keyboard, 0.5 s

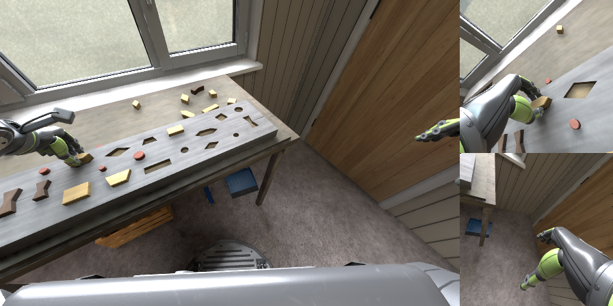R 459 263 202, 0 100 1, 12 -1 99, 96, tips 15 -12 123, 21 106 124, 4 106 125, -13 107 122, -28 104 102. L -437 349 265, -2 100 1, 55 1 -84, 16, tips 13 -31 124, 24 -61 125, 6 -62 125, -10 -43 56, -22 -42 51. Base. Head -2 51. Camera 424, 0 78 63, 100 0 0

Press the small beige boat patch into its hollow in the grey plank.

L> d4 s2 q5 x15
